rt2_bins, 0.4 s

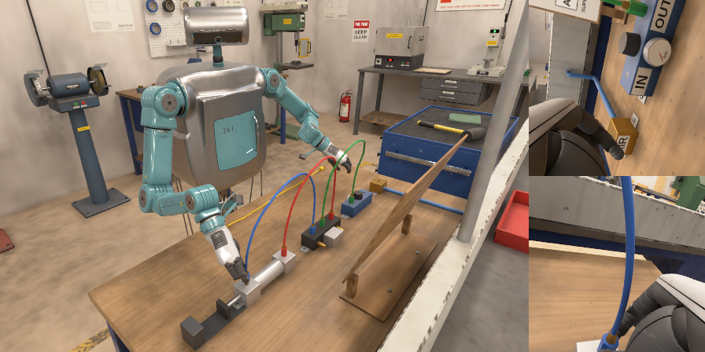R 511 -341 76, 26 29 -92, 80 -60 3, 3, tips 16 34 124, 16 59 125, 7 45 63. L 379 356 84, 3 58 -81, -100 -1 -4, 18, tips 15 -24 124, 15 -71 125, 6 -43 74. Base. Camera 977 -753 653, -62 65 -44, 73 68 -2

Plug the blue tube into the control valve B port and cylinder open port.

0 129 128 126 128 128 128 255 129 135 124 130 122 123 128 128 128 128 128 128 128 128 128 208 128 128 128 128 128 128 128 128 128 128 128 128
